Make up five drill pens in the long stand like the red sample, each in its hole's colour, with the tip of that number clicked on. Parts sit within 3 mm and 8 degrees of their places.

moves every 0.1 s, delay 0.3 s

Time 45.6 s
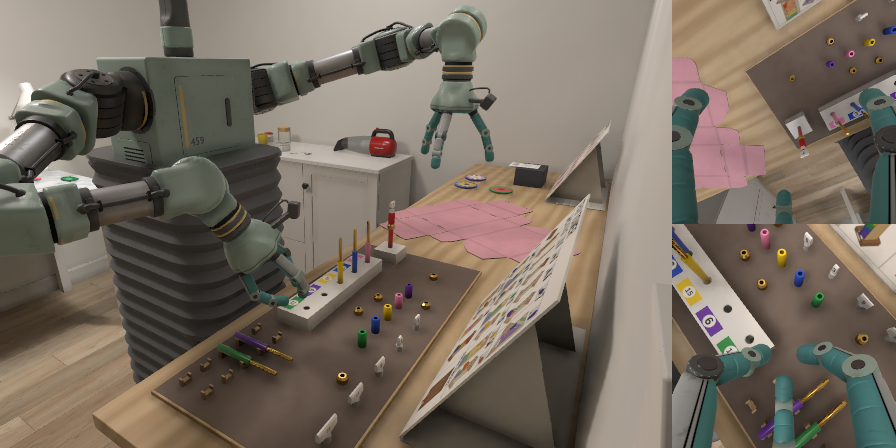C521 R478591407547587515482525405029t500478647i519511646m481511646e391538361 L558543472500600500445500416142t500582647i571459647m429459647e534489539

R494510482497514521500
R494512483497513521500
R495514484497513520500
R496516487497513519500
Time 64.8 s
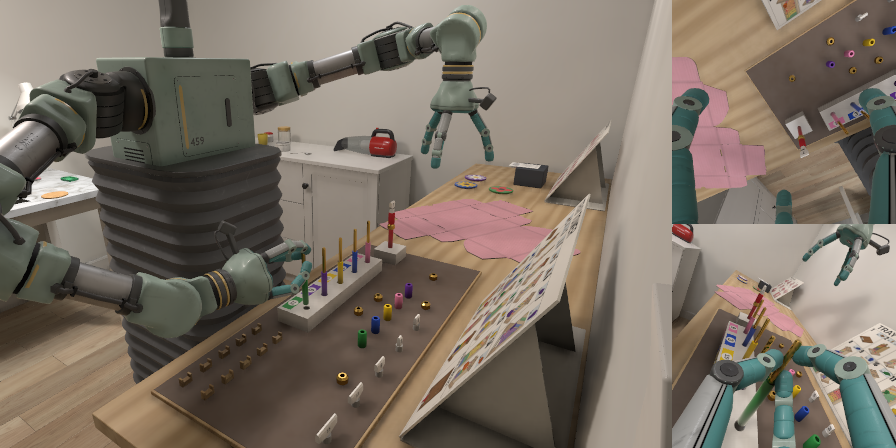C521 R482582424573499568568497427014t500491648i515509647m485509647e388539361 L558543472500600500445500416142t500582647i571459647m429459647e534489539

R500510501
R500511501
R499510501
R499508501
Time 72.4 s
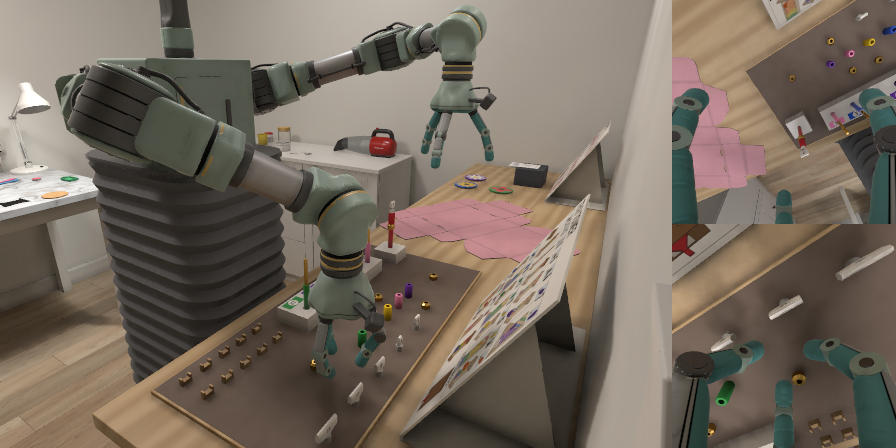C521 R500602383500600500400500506043t500471646i526515647m475514646e438511373 L558543472500600500445500416142t500582647i571459647m429459647e534489539

R471444502t500505499i494496498m506496498e472461491
R464445502t500500501i502501501m499501501e467461491
R458449503t500503499i496498499m504498499e462465491
R455452503t500498501i503502502m498502502
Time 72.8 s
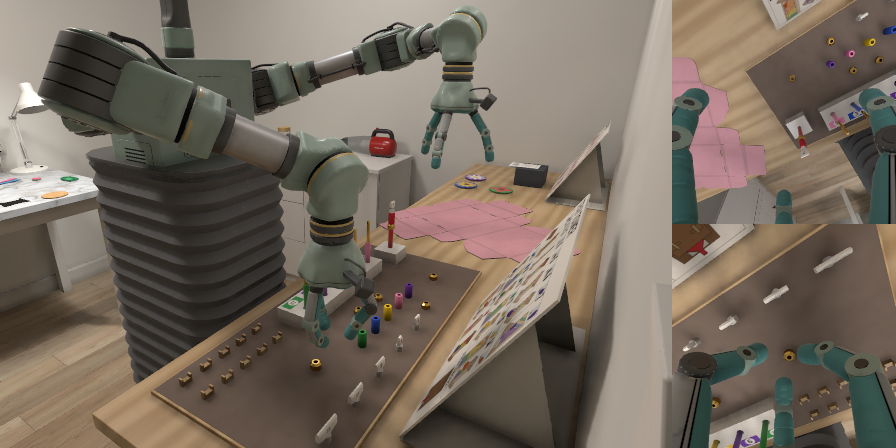C521 R495586383500600500400500506034t500474646i521512645m479512645e430499370 L558543472500600500445500416142t500582647i571459647m429459647e534489539

R452455503m498501501
R449457503
R447461504
R446464504e448490494
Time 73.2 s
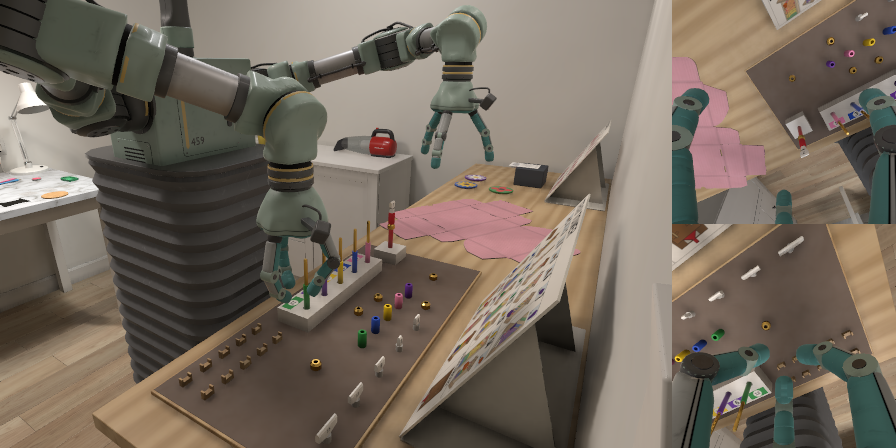C521 R480569384501600500400501506033t500475646i521512646m479512646e415487367 L558544472500600500445500416142t500582647i571459647m429459647e534489539

R447469504e449496495
R450474504
R458484503
R469493503
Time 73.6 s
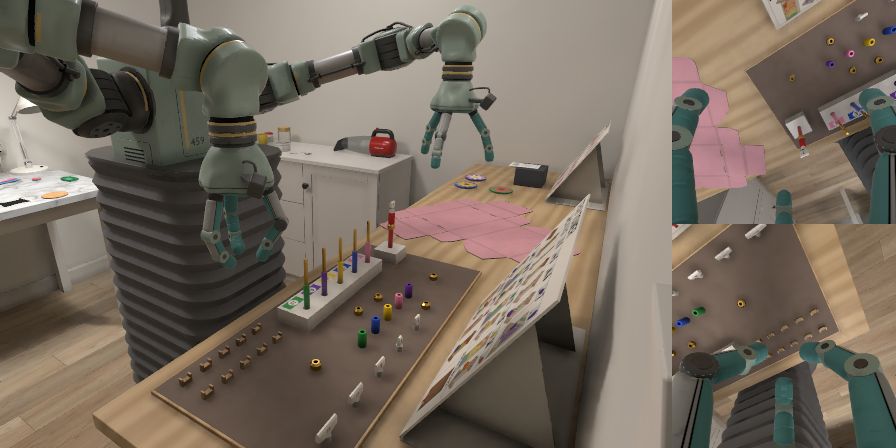C521 R462556385501600500400501506036t500474646i522513647m478513646e395482364 L558543472500600500445500416142t500582647i571459647m429459647e534489539

R482498502
hold
hold
hold
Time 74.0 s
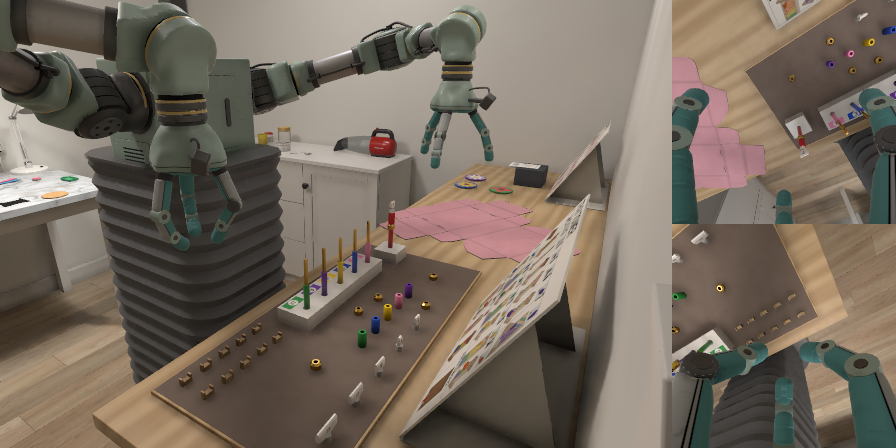C521 R449553386500600500400500506036t500474646i522513647m478513646e383483364 L558543472500600500445500416142t500582647i571459647m429459647e534489539

hold
hold
hold
R501499500500500499500
R504500499499501498500
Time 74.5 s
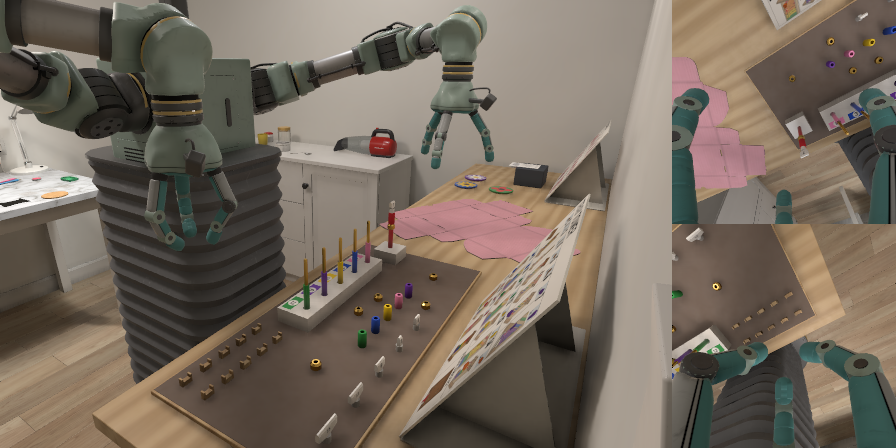C521 R449553386500600500400500506036t500474646i522513647m478513646e383483364 L558543472500600500445500416142t500582647i571459647m429459647e534489539

R507500498498501496500
R510500497498501495500
R513500496498501493500e503502499
R517501495497502492500e504501499
R520501494497502490500e505501499
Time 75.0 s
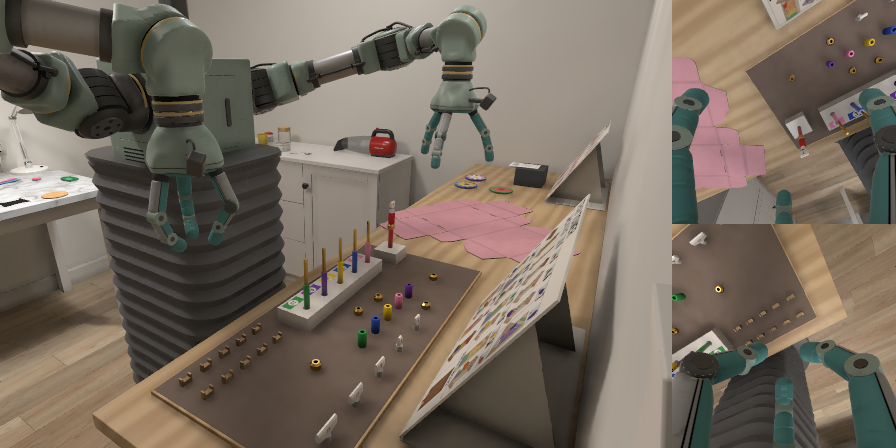C521 R451553385502600499400503506036t500474646i522513647m478513646e383483363 L558543472500600500445500416142t500582647i571459647m429459647e534489539

R523500494496502488500e505502499
R525499493496501487500e504504498
R528498492496501485500e504506498
R531497492496500484500e505505498
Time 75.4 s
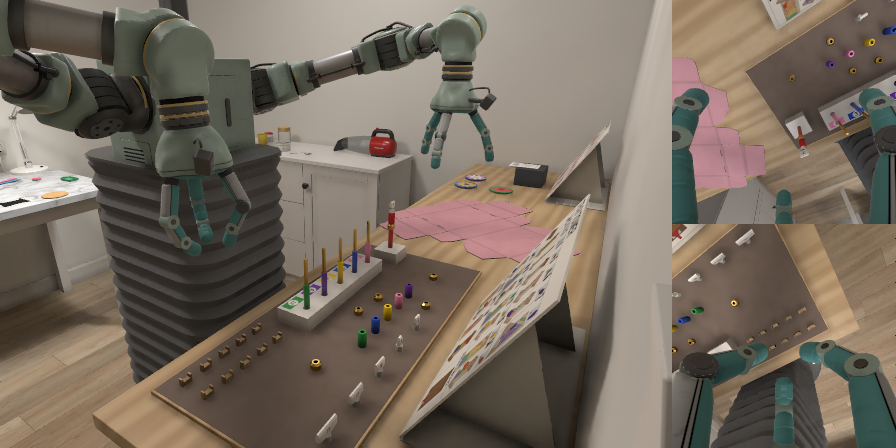C521 R457554383512599496401513508036t500474646i522513647m478513646e384484363 L558543472500600500445500416142t500582647i571459647m429459647e534489539

R533495492496500483500e505505498
R535493493495499482500e506505498
R537490494495498480500e505506498
R539487495495496478500e505507498
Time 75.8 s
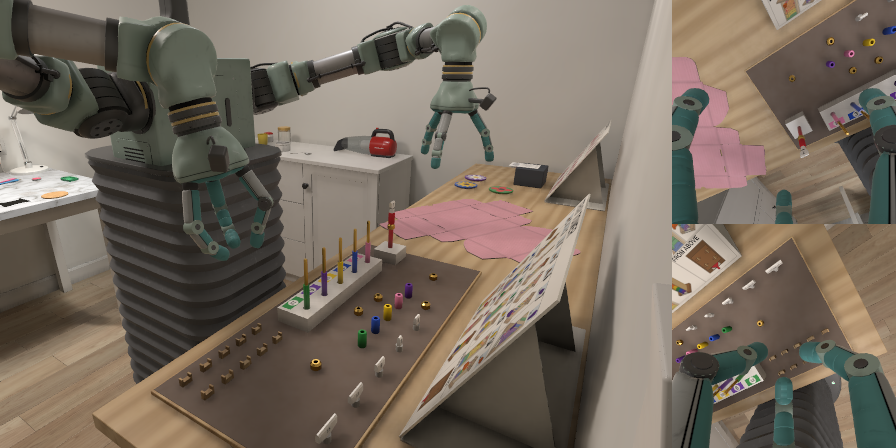C521 R468553379529595491405530508036t500474646i522513647m478513646e385485363 L558543472500600500445500416142t500582647i571459647m429459647e534489539

R539484497496494478500e505507498
R539482500496493477500e505508497
R538479504496491477500e505508497
R537478508495489476500e506508497
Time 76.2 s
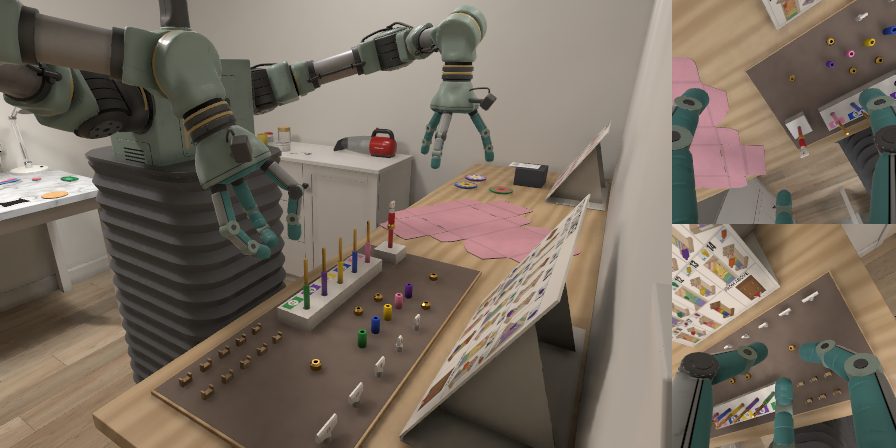C521 R482550377551585487414552503036t500474646i522513647m478513646e386487362 L558543472500600500445500416142t500582647i571459647m429459647e534489539

R535476512495487476500e505509497
R532475517495485477500e505509497
R528474522495483478500e505510497
R524475527495480478500e507509498
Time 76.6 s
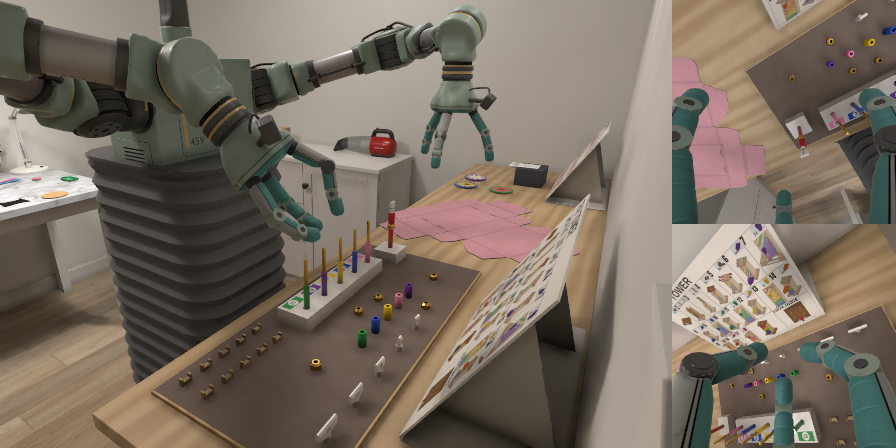C521 R496543378573568491432573492036t500474646i522513647m478513646e388489361 L558543472500600500445500416142t500582647i571459647m429459647e534489539

R519476532495478479500e507509498
R513479536494476481500e507509498
R506483540494475483500e505512497
R500487542493473485500e507511498
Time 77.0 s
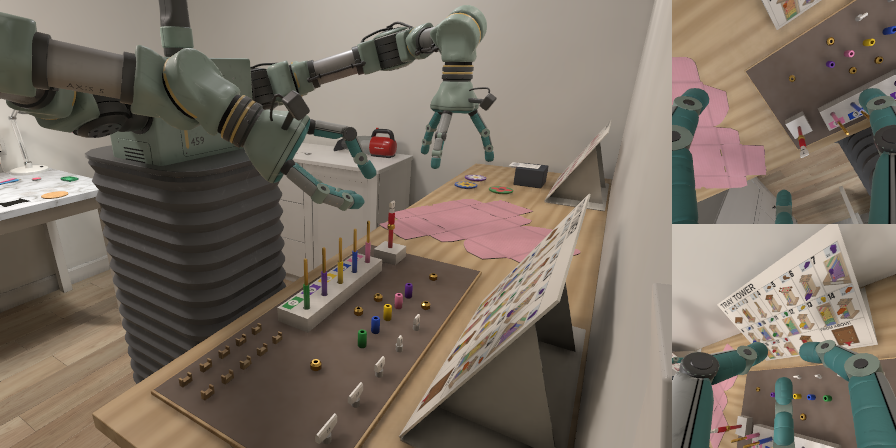C521 R507534386589546505457587475036t500474646i522513647m478513646e389492361 L558543472500600500445500416142t500582647i571459647m429459647e534489539

R494493544493472487500e507511498
R488498545492471489500e507510498
R482503545492470491500e506510498
R478506544492470494500e508507499
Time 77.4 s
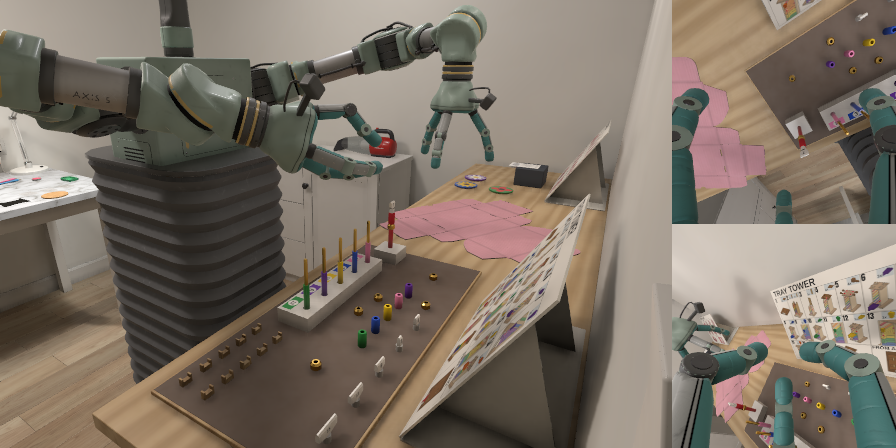C521 R509528400591529529484590460036t500474646i522513647m478513646e390495360 L558543472500600500445500416142t500582647i571459647m429459647e534489539

R475508541492471498500e508507499
R473509537493472502500e510503500
R472511531493474507500e510501500
R472513524492477511500e512498501
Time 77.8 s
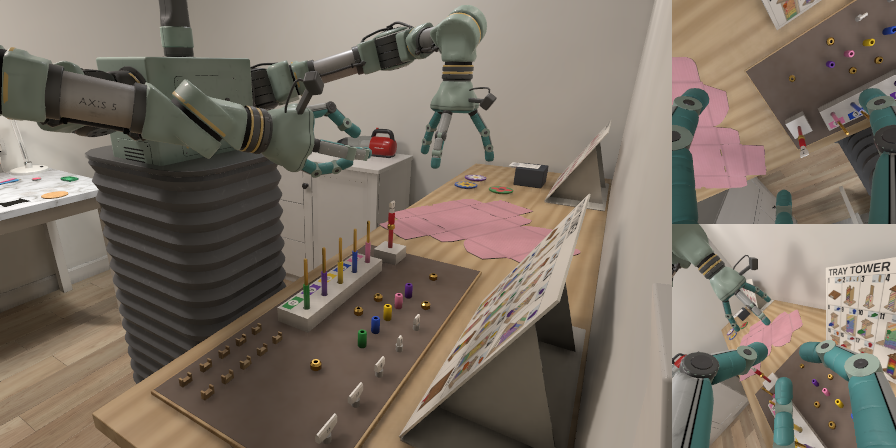C521 R503529416578524557509586450036t500474646i522513647m478513646e392498359 L558544472500600500445500416142t500582647i571459647m429459647e534489539

R472515516490480514500e513497502
R473518509487483517500e513496502
R474521500485486518500e512496502
R476523493483489519500e513496502
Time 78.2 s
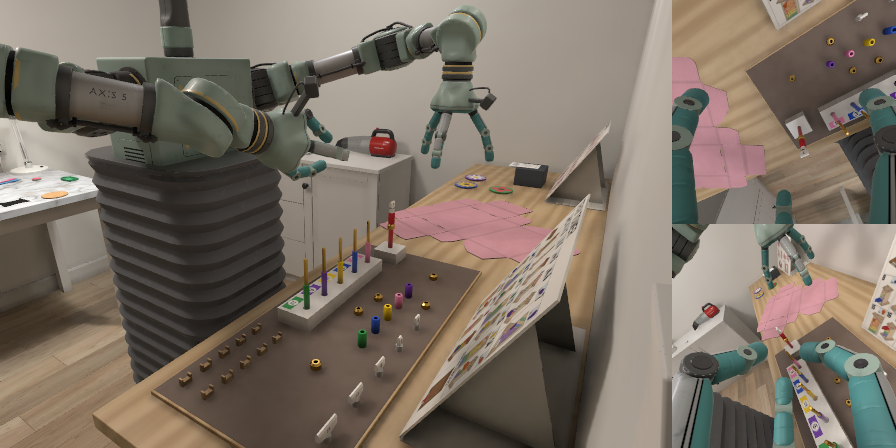C521 R492534427556536575518583447036t500474646i522513647m478513646e395497360 L558543472500600500445500416142t500582647i571459647m429459647e534489539

R478524486482493520500e512496502
R481522481481497520500e512497502
R483521476480500520500e511496502
R486518472479503518500e512495503
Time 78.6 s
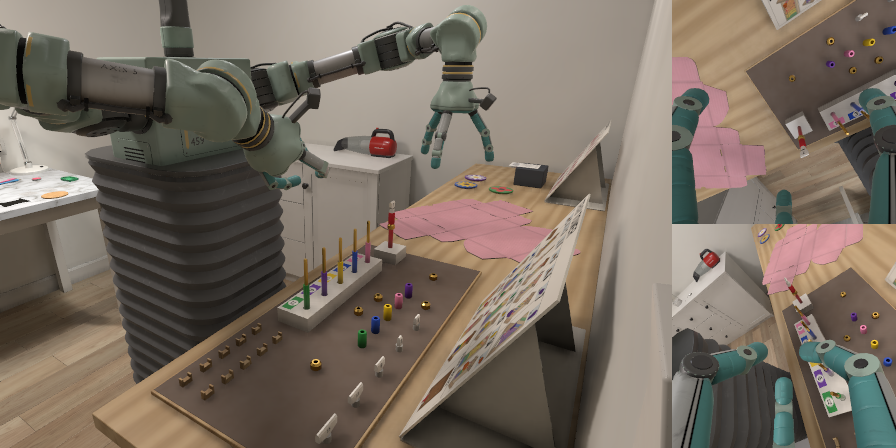C521 R483542426533559574510576435036t500474646i522513647m478513646e398496360 L558543472500600500445500416142t500582647i571459647m429459647e534489539

R488515469479506517500e511495503
R490512467479508516500e509496502
R492508467480510514500e509496502
R493505467481511512500e509497502
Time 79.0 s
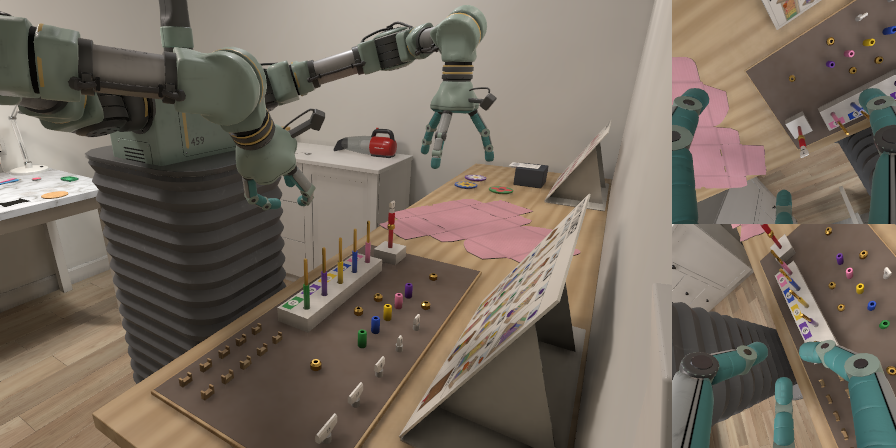C521 R477551417518580557494559419036t500474646i522513647m478513646e401494361 L558543472500600500445500416142t500582647i571459647m429459647e534489539

R494503469482512511500e511496503
R495501470483512510500e508497502
R497499472484512508500e508497502
R497497474485512506500e508498502
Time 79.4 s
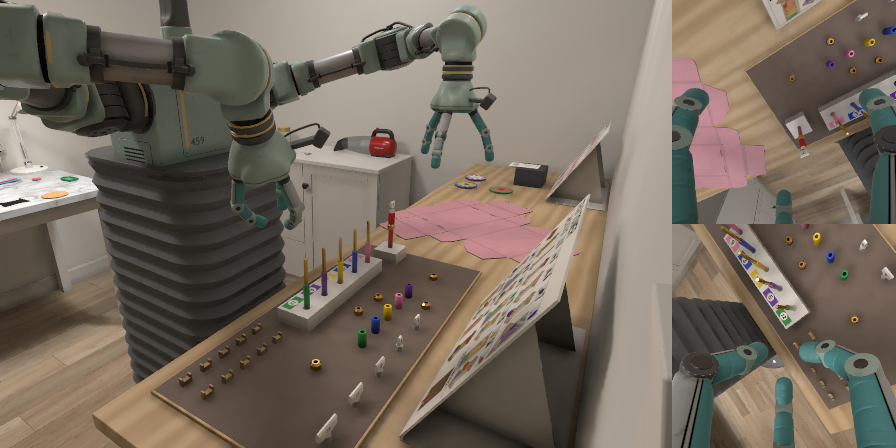C521 R474554404509593535476536410036t500474646i522513647m478513646e402493362 L558543472500600500445500416142t500582647i571459647m429459647e534489539

R497496477486512505500e508498502
R497495480488511504500e507498502
R498495483490510503500e507498502
R499496486492508502500e507499502
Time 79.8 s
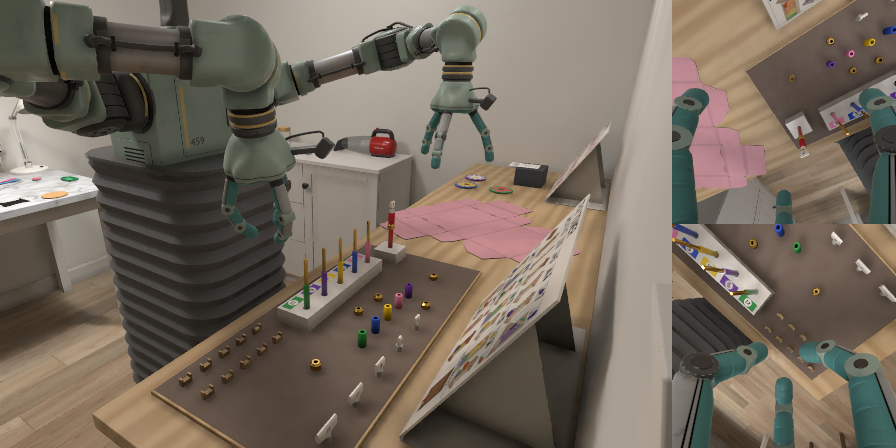C521 R473554393503599514458514410036t500474646i522513647m478513646e404492362 L558543472500600500445500416142t500582647i571459647m429459647e534489539

R499496489493507502500e505500501
R499496492495505501500
R498497495496504501500
hold
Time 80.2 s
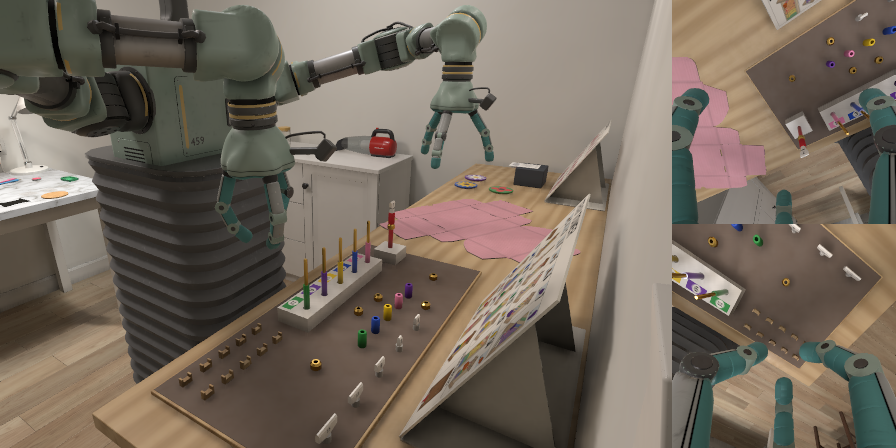C521 R473553387501600505449504414036t500474646i522513647m478513646e405492363 L558543472500600500445500416142t500582647i571459647m429459647e534489539

hold
hold
R508505504500504500500t500497500i503502500m497502500
R516514506500508500500
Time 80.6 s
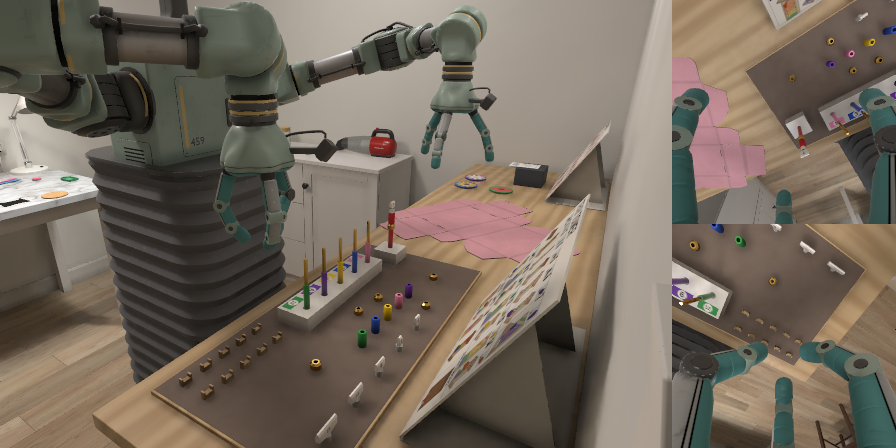C521 R473553385500600500445500416036t500474646i522513647m478513646e406491363 L558543472500600500445500416142t500582647i571459647m429459647e534489539

R524531509500512500500t500497500i503502500
R526544510500515500500
R525555511500516500500
R523559510500518499500
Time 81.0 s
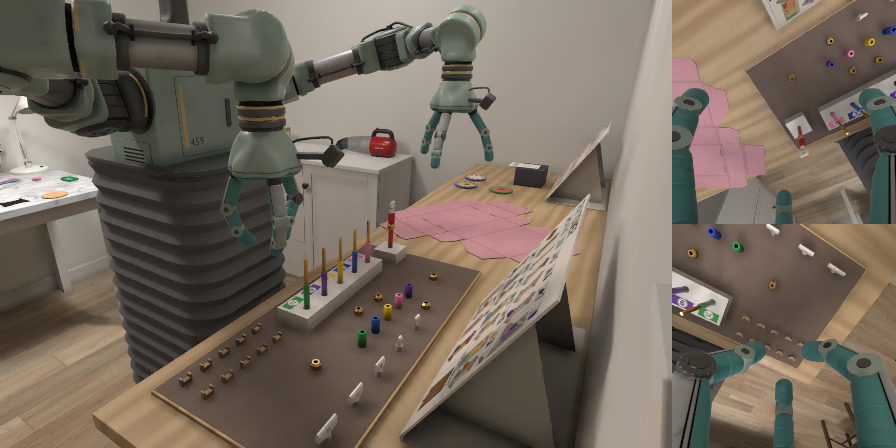C521 R477557386500600500439500421042t500471646i525514647m475514646e411494363 L558543472500600500445500416142t500582647i571459647m429459647e534489539

R519561509500518499500
R516562507500518499500
R512560505500517499500
R508556504500515499500
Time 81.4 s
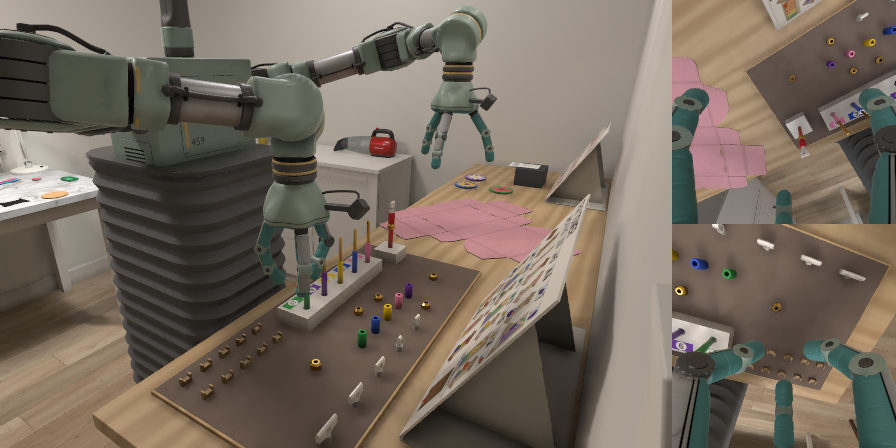C521 R486577390499600500424500435043t500470647i525515647m475515647e421506365 L558544472500600500445500416142t500582647i571459647m429459647e534489539

R504545503500512499500
R501534502500509500500
R500519501499506500500
hold
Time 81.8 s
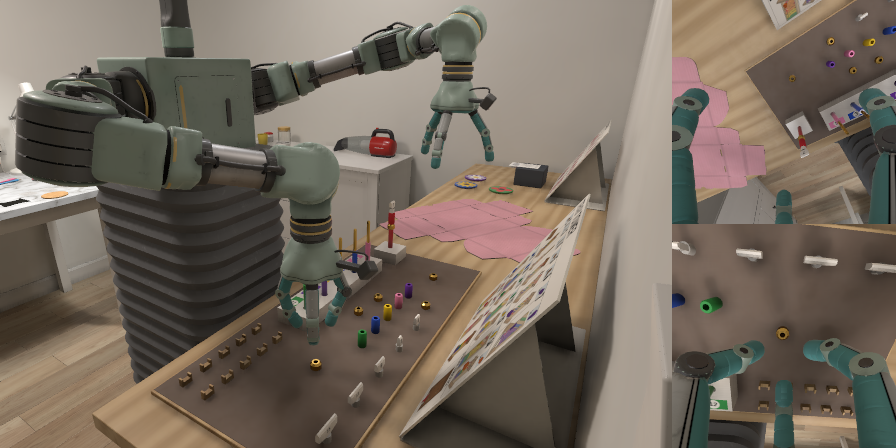C521 R490598391500600500413500450043t500470647i525515647m475515647e426520366 L558543472500600500445500416142t500582647i571459647m429459647e534489539

hold
hold
R499509500t500504500i496498500m503498500
R498519500t500505500i495497500m504498500
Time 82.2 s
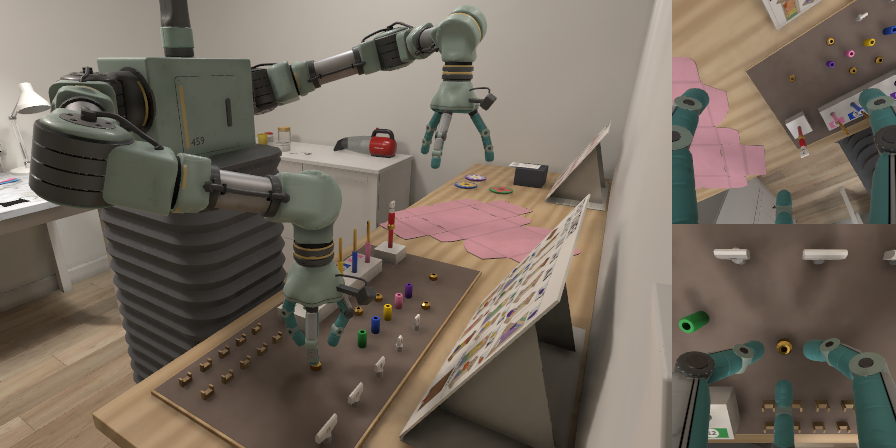C521 R490603391500600500411499455043t500470647i525515647m475515647e427523367 L558543472500600500445500416142t500582647i571459647m429459647e534489539

R498523500t500505500m504498500
R498519501t500505500i495497500m504498500
R499511500500500499500t500505500i495497500m504498500
R499506501t500505500i495497500m504497500
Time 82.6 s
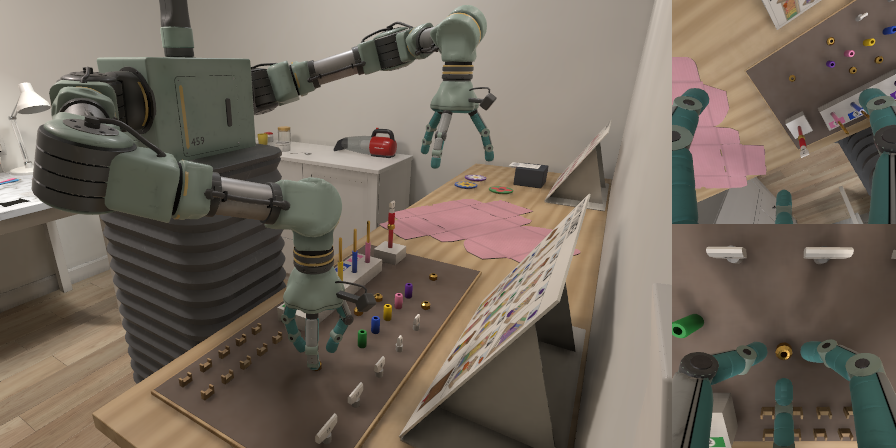C521 R490608391499600500411499455035t500475646i522512647m478513647e427526368 L558543472500600500445500416142t500582647i571459647m429459647e534489539

Rt500505500i495497500m504497500
Rt500505500i495497500m504497500
Rt500505500i495497499m504498500
Rt500505500i494497499m505498500
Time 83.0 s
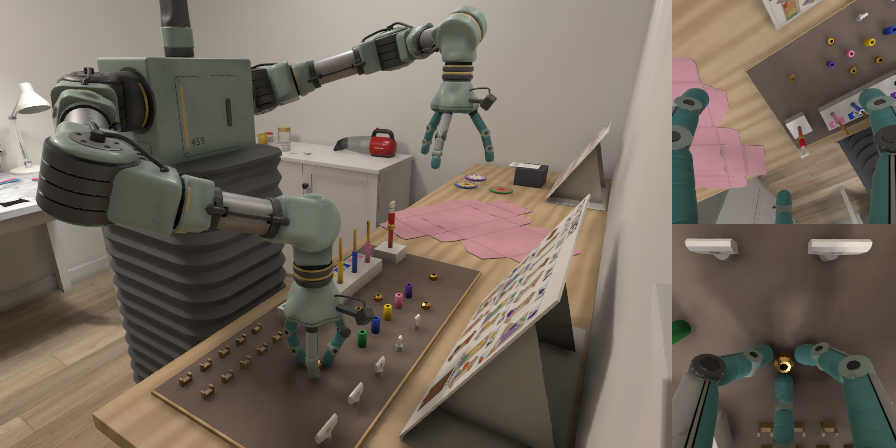C521 R490611391500600500411500455022t500482647i516509647m483510647e427528368 L558543472500600500445500416142t500582647i571459647m429459647e534489539

Rt500505500i495497500m505498500
R499497501t500503499i496497498m504498498
R499489501t500507496i489494494m510494494
R499477502t500511493i484490489m516490490
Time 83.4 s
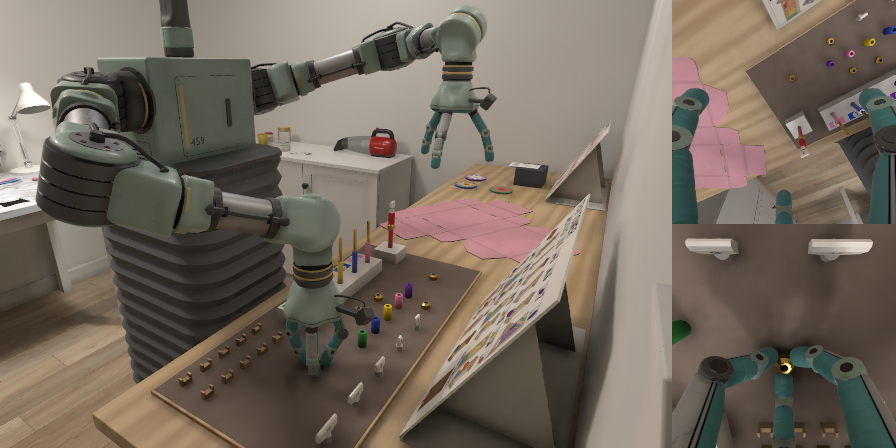C521 R490611391500600500411500455015t500486647i513508648m485509648e427528368 L558543472500600500445500416142t500582647i571459647m429459647e534489539

R498460507t500512493i483491489m516491490
R497449514
R495443526
R494444536
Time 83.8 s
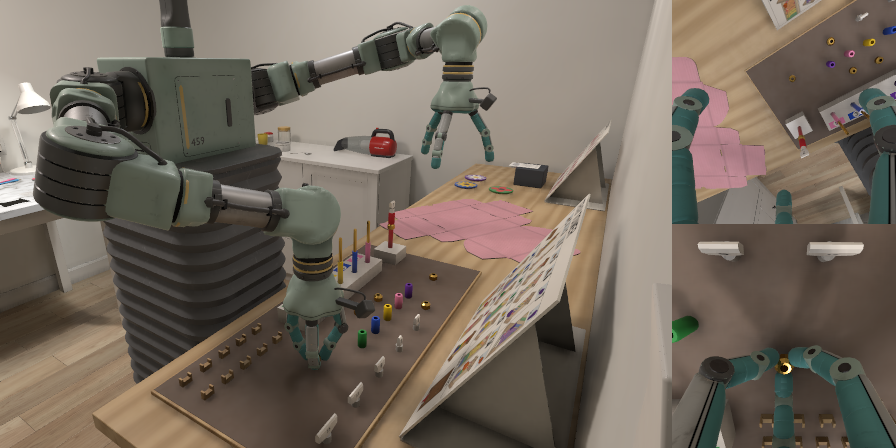C521 R489603392500600500411500455013t500486646i512506646m486508646e427524367 L558544472500600500445500416142t500582647i571459647m429459647e534489539

R493448545m515491491
R492453550
R491460553
R491468553501500500500
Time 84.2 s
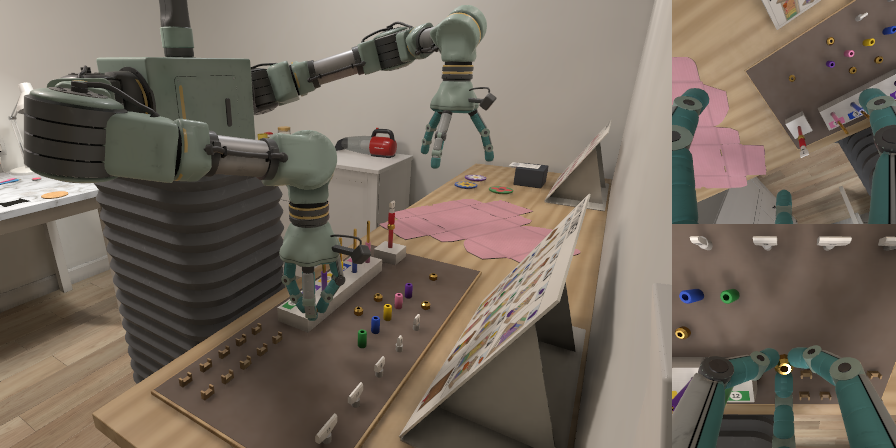C521 R488586402501600499411500455013t500486646i512506646m486508646e428513367 L558543472500600500445500416142t500582647i571459647m429459647e534489539

R492480546
R493492536
R495498521
hold
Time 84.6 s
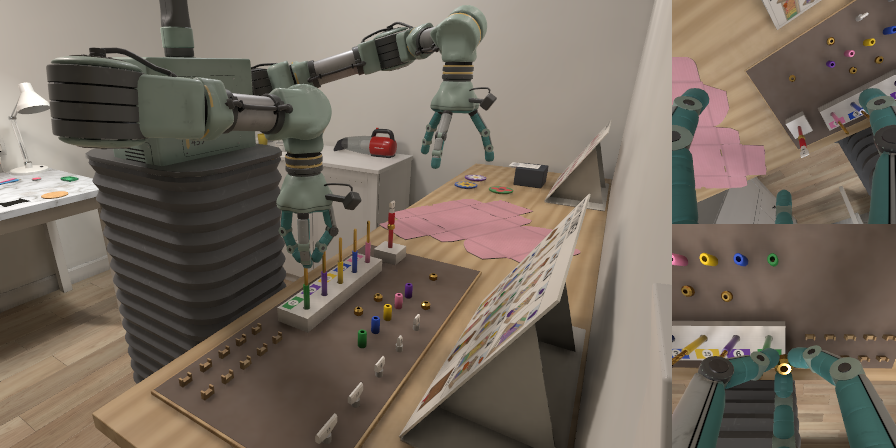C521 R485574422501600500411501455013t500486646i512506646m486508646e435507371 L558543472500600500445500416142t500582647i571459647m429459647e534489539

R498500502
hold
hold
hold
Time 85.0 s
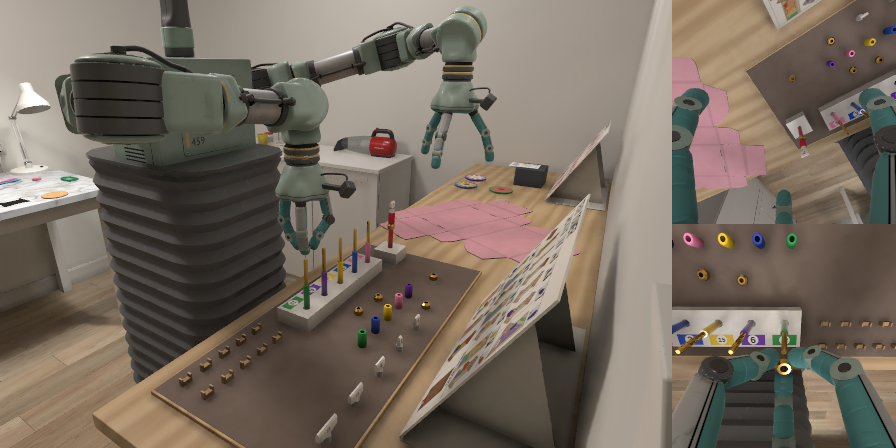C521 R484574426501600500411501455013t500486646i512506646m486508646e437508373 L558544472500600500445500416142t500582647i571459647m429459647e534489539

hold
R500503500500500501500
R500507500499499502500
R500509500
R499507500
R499506501
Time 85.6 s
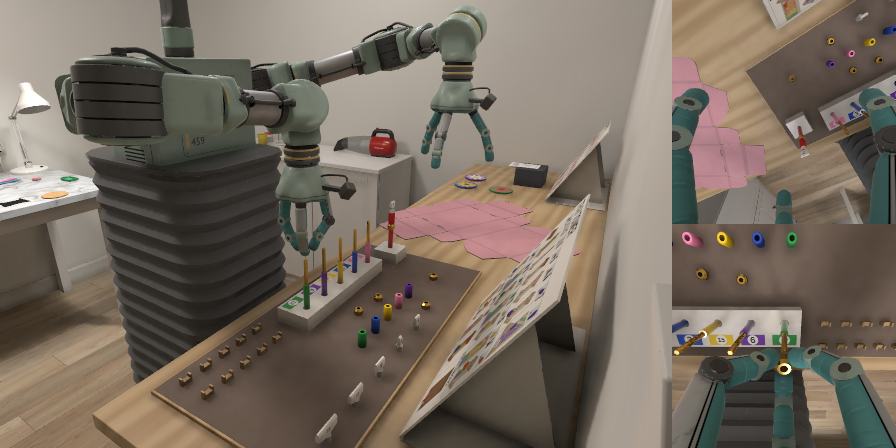C521 R484576426500600500411500455013t500486646i512506646m486508646e438508373 L558543472500600500445500416142t500582647i571459647m429459647e534489539

R499507501
R499511501i484493490
R499514500
R498518500
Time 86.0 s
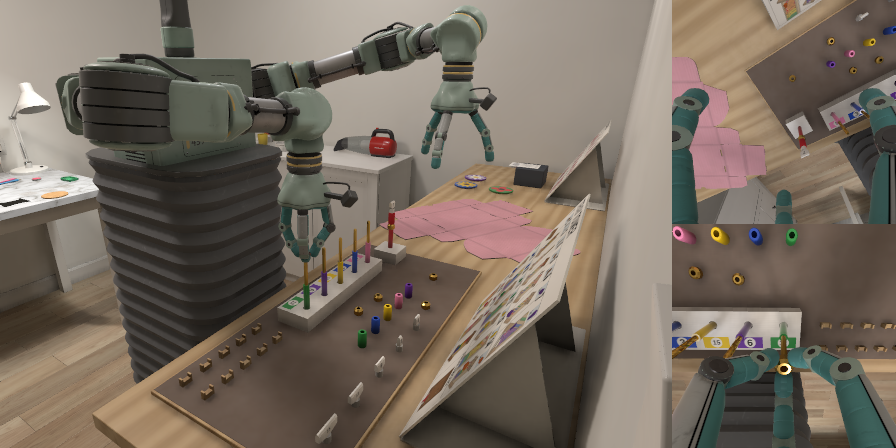C521 R484579426499600499411498454013t500486646i512506646m486508646e439510374 L558543472500600500445500416142t500582647i571459647m429459647e534489539

R498521500
R498522500
R499520500
R499515500
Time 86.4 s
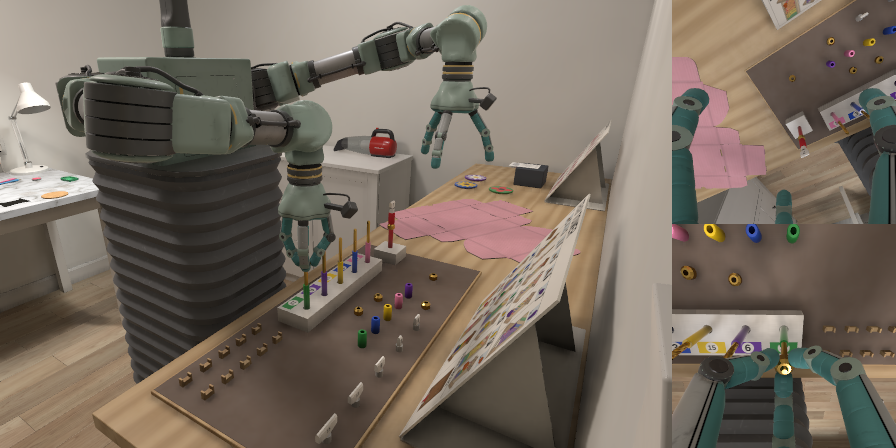C521 R484585425499600499411498454013t500486646i512507646m486507646e439514374 L558543472500600500445500416142t500582647i571459647m429459647e534489539

R498509500
R499504500
hold
hold
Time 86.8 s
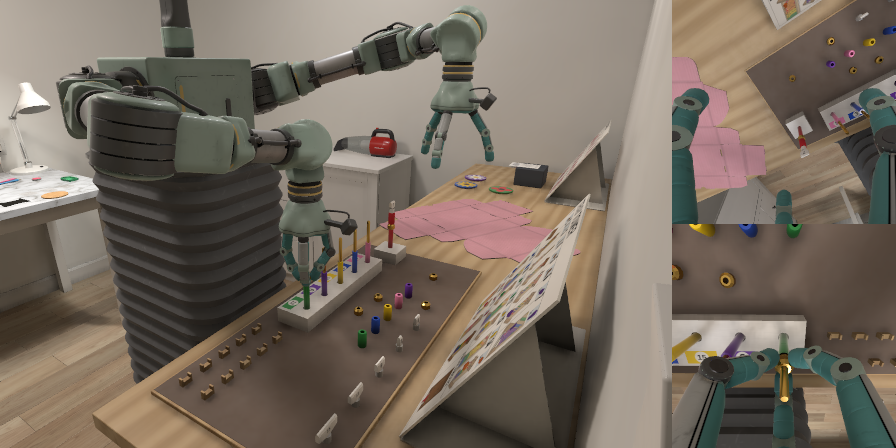C521 R484591425499600499411498454013t500486646i512507646m486507646e439518374 L558544472500600500445500416142t500582647i571459647m429459647e534489539

hold
Rt500508496i488494494m512493494
Rt500503499i496498498m504498498
Rt500499500i501500500m499500500
Rt500498500i502501500m498501500
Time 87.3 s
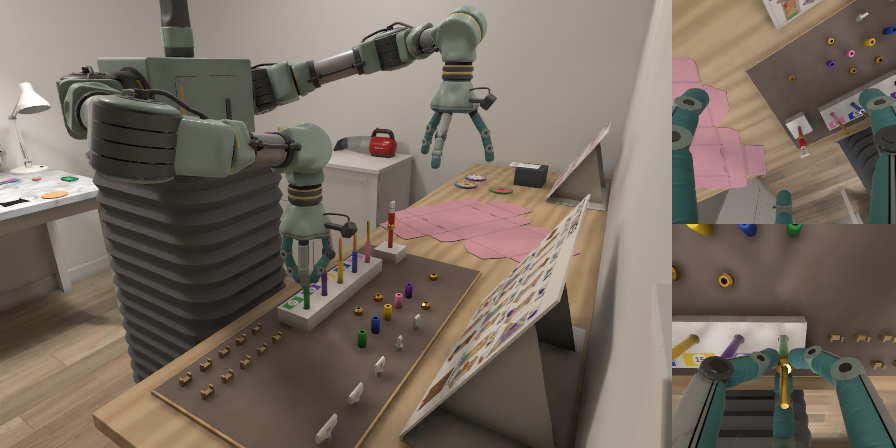C521 R484591425499600499411498454013t500486646i512507646m486507646e439518374 L558543472500600500445500416142t500582647i571459647m429459647e534489539

Rt500497500i502502500m497501500
Rt500496500i503502500m497502500
Rt500488500i511507500m490506500
Rt500488500i511506500m492505500
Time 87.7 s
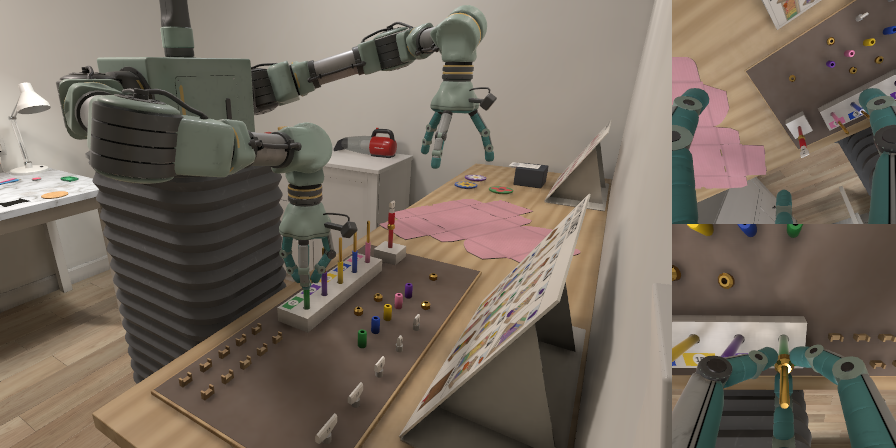C521 R484591425499600499411498454018t500484646i514508647m484509646e439518374 L558543472500600500445500416142t500582647i571459647m429459647e534489539

Rm493504500
Rm497502500
hold
hold
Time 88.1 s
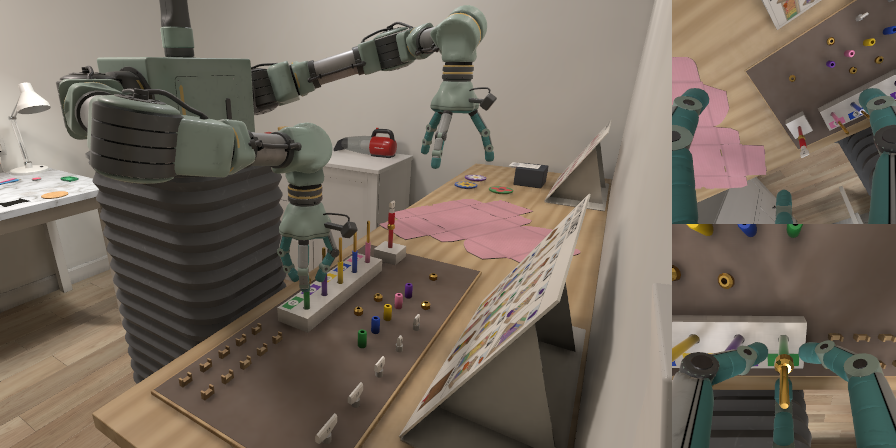C521 R484591425499600499411498454040t500472646i524514647m476514646e439518374 L558543472500600500445500416142t500582647i571459647m429459647e534489539

R498497501
R498489501
R499478501
R500463500
R501456501500498500500
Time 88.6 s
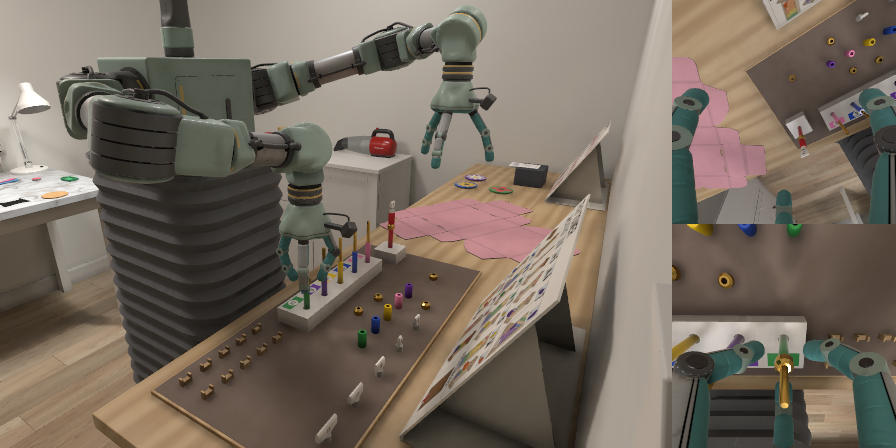C521 R484591425499600499411498454043t500471646i525514647m474514647e439518374 L558544472500600500445500416142t500582647i571459647m429459647e534489539

R512466503500491500500
R523485506500484500500
R532504508500479500500
R534514508500478500500
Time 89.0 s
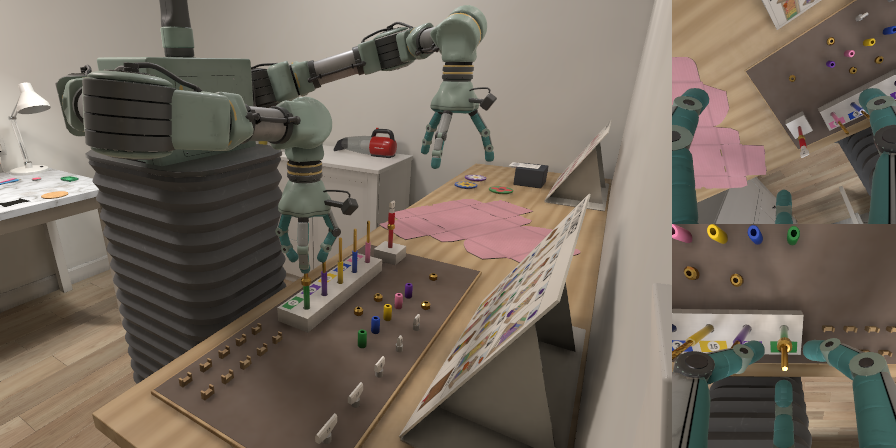C521 R485578426499600499412499452043t500471646i525514647m474514647e440509374 L558543472500600500445500416142t500582647i571459647m429459647e534489539

R532521508500477500500
R530524507500477499500
R526527506501477499500
R523530506501478499500
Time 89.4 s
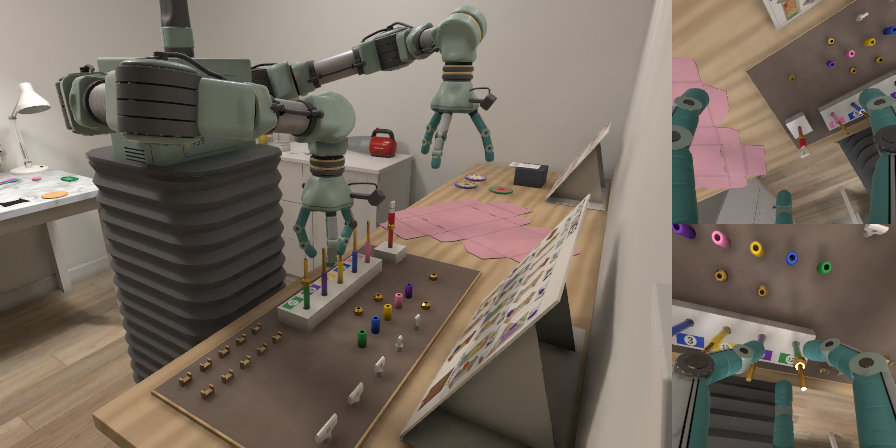C521 R498583429499600499430498428043t500471646i525514647m474514647e448509381 L558544472500600500445500416142t500582647i571459647m429459647e534489539

R520533505501478499500
R517534504500478499500
R511532502500480499500
R505527502500483500500
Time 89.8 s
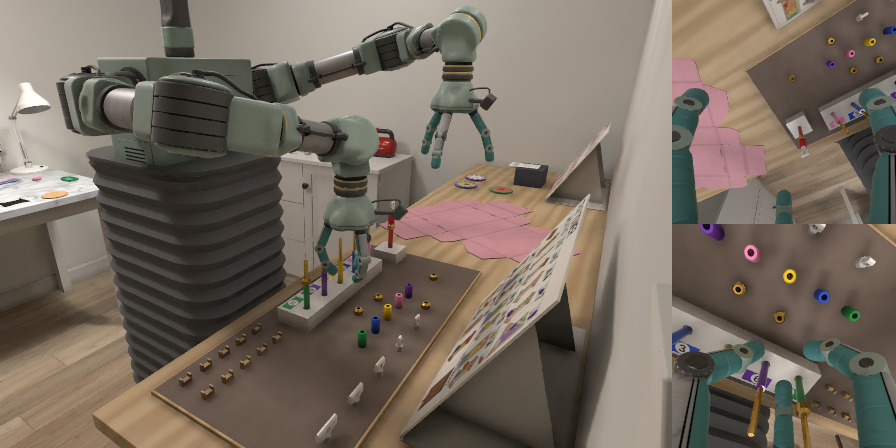C521 R507594431499600500452500412043t500471646i525514647m474514647e454515387 L558543472500600500445500416142t500582647i571459647m429459647e534489539

R501517501
R499508500500495500500
R499501499500499499500
hold
